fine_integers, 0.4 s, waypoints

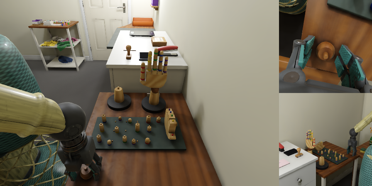R 513 -292 24, 1 0 -100, 100 1 1, 61. Base. Camera 674 -525 506, 2 81 -58, 100 -1 2
51349,-29197,2429,22124,22246,57,6126,0,0,0

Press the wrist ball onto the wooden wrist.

51318,-29204,2449,22094,22271,92,2122,-7,0,0
